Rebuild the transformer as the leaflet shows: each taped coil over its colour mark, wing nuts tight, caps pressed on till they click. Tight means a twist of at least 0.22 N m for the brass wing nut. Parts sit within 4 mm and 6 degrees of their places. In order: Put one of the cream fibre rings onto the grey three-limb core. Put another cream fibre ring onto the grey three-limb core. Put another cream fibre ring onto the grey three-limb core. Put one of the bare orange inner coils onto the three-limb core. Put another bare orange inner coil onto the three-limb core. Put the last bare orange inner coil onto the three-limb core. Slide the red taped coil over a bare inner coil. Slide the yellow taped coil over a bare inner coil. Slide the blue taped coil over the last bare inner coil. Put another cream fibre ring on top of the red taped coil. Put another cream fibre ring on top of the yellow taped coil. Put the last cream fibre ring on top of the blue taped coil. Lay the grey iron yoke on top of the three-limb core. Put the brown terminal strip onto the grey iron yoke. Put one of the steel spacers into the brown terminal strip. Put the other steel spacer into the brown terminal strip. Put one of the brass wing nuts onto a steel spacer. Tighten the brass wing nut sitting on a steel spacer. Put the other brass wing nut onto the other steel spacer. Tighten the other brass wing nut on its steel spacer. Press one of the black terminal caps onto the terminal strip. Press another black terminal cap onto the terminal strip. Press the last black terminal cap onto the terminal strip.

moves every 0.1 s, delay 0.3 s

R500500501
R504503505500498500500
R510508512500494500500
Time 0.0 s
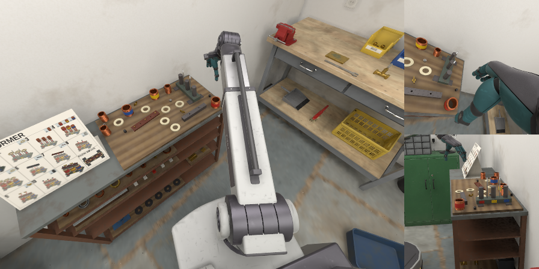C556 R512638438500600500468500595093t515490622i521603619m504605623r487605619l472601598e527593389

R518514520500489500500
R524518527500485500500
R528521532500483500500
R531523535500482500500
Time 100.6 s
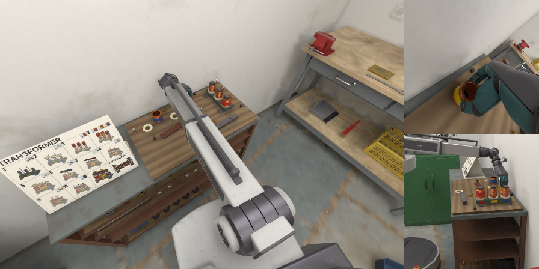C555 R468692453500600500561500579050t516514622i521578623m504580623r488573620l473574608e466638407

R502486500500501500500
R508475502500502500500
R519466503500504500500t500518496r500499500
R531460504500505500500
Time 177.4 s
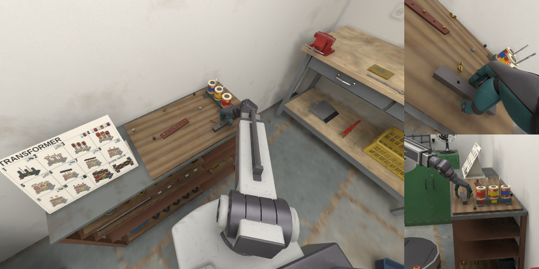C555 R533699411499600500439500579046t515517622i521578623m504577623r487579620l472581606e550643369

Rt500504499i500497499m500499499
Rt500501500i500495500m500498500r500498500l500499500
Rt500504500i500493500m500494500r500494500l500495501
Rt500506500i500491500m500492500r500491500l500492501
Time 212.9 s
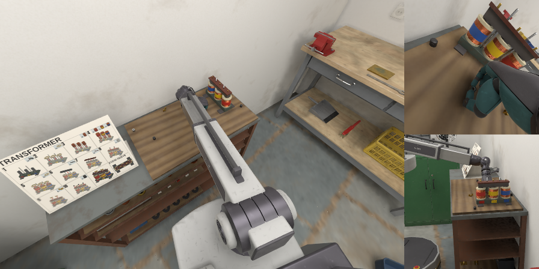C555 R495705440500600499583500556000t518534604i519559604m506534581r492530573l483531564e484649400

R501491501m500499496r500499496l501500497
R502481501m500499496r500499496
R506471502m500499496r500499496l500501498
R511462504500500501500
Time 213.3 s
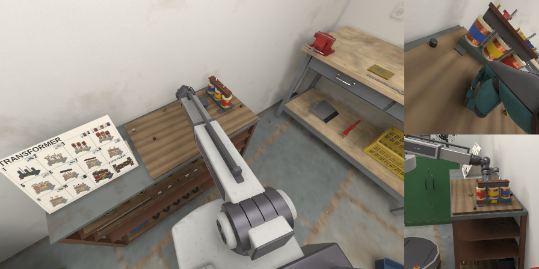C555 R496703440500600499583500556000t518535605i519559604m507533576r492529569l484530560e484647400

R520456507m500500497r500500497l500501499
R529453510499500501500
R536454511
R539458512m500501498r500500497
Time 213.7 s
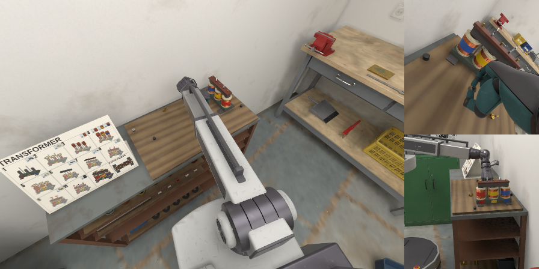C555 R501687442499600500583501556000t518535605i519559604m507532572r492528566l483531557e489633401

R540464513499500500500
R538469513499500501500
R534476512
R529485509
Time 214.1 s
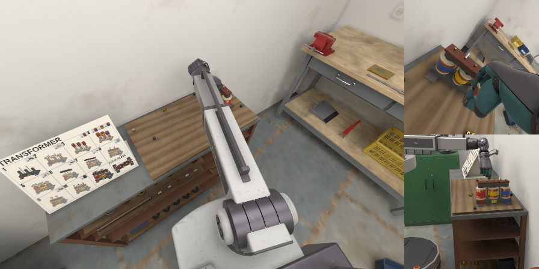C555 R517668448498600498582503557000t518535605i519559604m507533570r492528565l483531557e503617406

R520496506499500500500
R511504504
R504505503
R501502501
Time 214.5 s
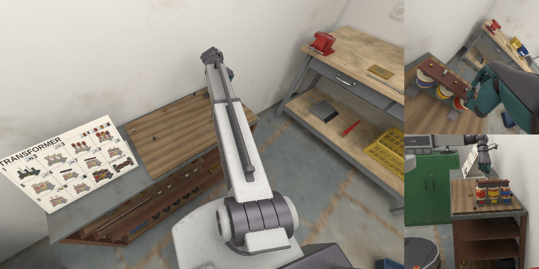C555 R529661452496600497582505557000t518535605i519559604m507533570r492528565l483531557e515610410

hold
hold
hold
hold
hold
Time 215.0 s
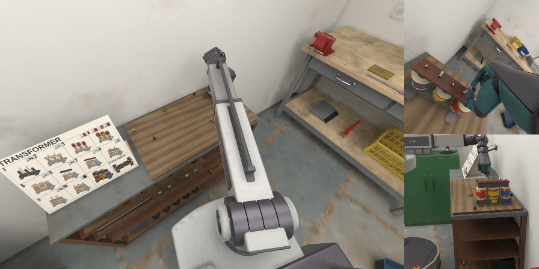C555 R530663452497600497582505557000t518535605i519559604m507533570r492528565l483531557e515611411

R500501501
R500503501
R499505501t501507495i501493497r500501498
R499505501
R500505501
R500505501
R501505501
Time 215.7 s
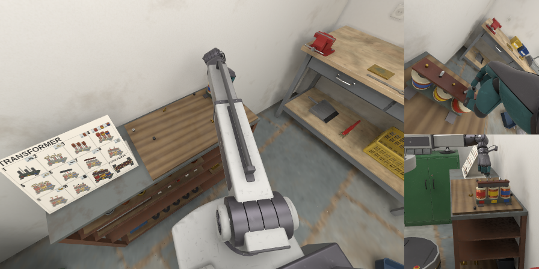C555 R530664452497600497582505557000t518535605i519559604m507533570r492528564l483531557e515613411

R501505500
R500505500
R500505501
R500506501
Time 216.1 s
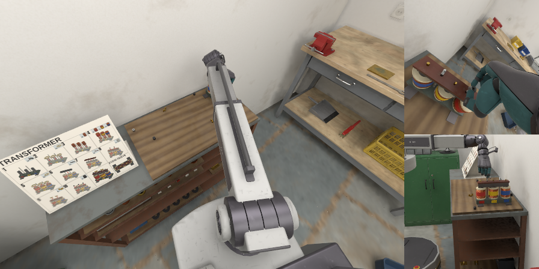C555 R530666453497600497582505557000t518535605i519559604m507533570r493529564l483531557e515615411

R500506501
R500505501
R501505500
R501505500
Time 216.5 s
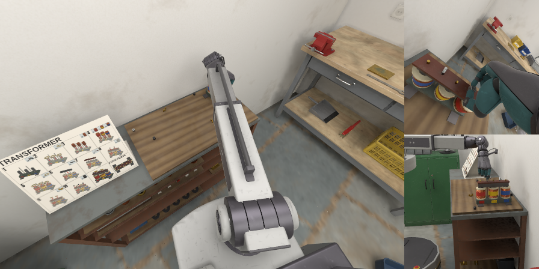C555 R530669453497600497582505557000t518535605i519559604m507533570r493529564l483531557e515617411

R500505501
R500504501
hold
hold
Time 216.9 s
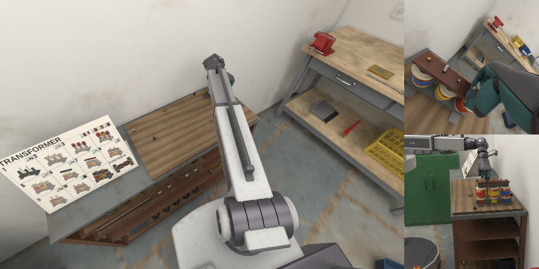C555 R530671452497600497582505557000t518535605i519559604m507533570r493529564l483531557e515619411

R500500501
hold
hold
hold
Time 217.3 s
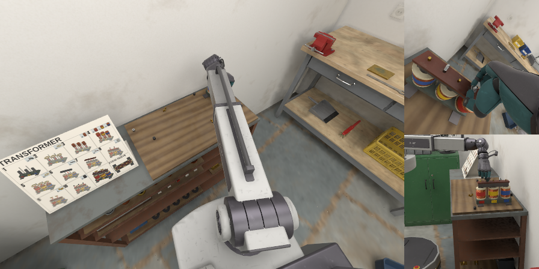C555 R530671453497600497582504556000t518535604i519559604m507533570r493529564l483531557e515619411

Rt500506496i501494497
R501501500t500503498i501498499r500500499
Rt500499500i500501500r500500499l499500500
Rr499500500l499500500
Rr499500500l501500500
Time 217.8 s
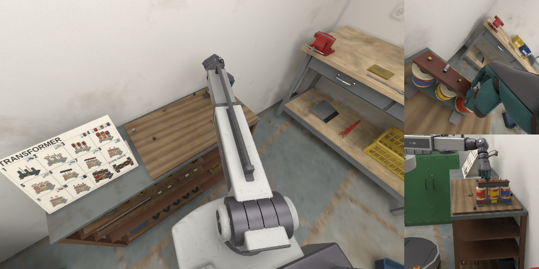C555 R530671453497600497582505557000t518535604i519559604m507533570r493529564l483531557e515619411

Rt500498500i500501500r500500501l501500500
Rt500497501i499502500r501500500
Rt499493500i499507501m500500503r500500503l500500502
Rt499492500i498508501m500500507r499501507l500501505
Rt499496499i499506500m500502512r499501506l500501510
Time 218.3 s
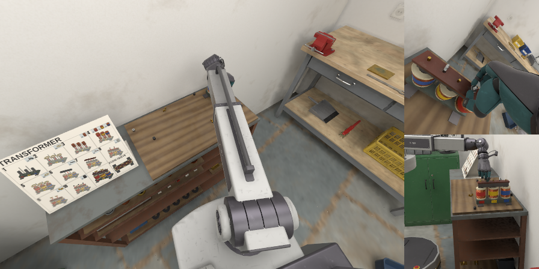C555 R530671452497600497582505557000t518533605i519561605m507533570r492529565l483531556e515619411

Rm500501506l500500506
Rm500501503r500502506l499501505
Rm500501503r499502506l500500505
Rr500501504
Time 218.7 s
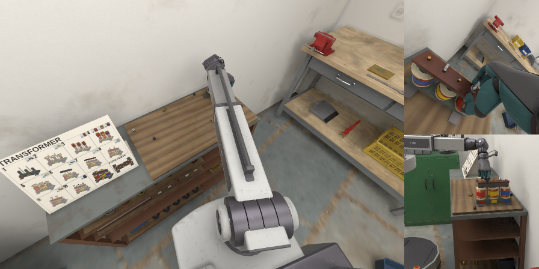C555 R530671452497600497582505557010t517526604i517569605m507533579r492530571l483531563e515619411

R500499501r500500503l500501505
R500491501m500501503r500500501l500501502
R500482500m500501503l500501502
R497482500500494500500
